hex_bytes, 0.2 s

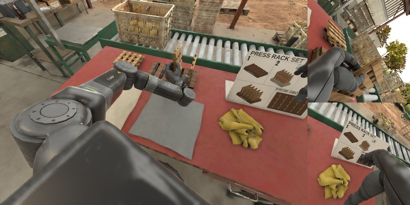R 394 235 223, 0 100 0, 60 0 80, 96, tips 15 -12 123, 21 106 124, 4 106 125, -13 107 122, -28 104 102. L 122 428 565, 36 -10 93, 93 -7 -36, 9, tips 16 -39 123, 17 -64 124, 4 -63 123, -12 -61 120, -28 -64 109. Base. Head 37 54. Camera 1419, -1 82 57, 100 1 0

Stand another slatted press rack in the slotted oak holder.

7F68008018008008000008008008008008008008008008008008008008008008007A991A7FF80182A8F7FFF800800800800800800800800800800800800800800800800800800800800
